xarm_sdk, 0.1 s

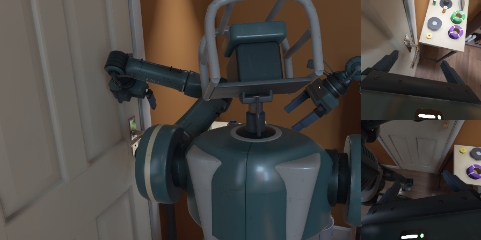R 360 -60 359, -8 75 -66, 96 22 14, 110. L 416 440 372, 66 8 -74, -4 -99 -14, 110. Base. Camera -703 -96 719, 89 31 -32, 31 -95 -6
right.set_servo_cartesian([360.4, -59.8, 358.9, 167.8, -47.9, 112.3])
right.set_gripper_position(850)
left.set_servo_cartesian([416.5, 440.0, 371.5, -169.5, -40.8, -9.0])
left.set_gripper_position(850)
base.move(0.0, 0.0, 0.0)

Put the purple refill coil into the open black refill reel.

right.set_servo_cartesian([360.7, -59.8, 358.9, 167.8, -47.9, 112.2])
left.set_servo_cartesian([416.8, 440.0, 371.5, -169.5, -40.7, -9.0])
base.move(26.2, -28.1, 3.2)
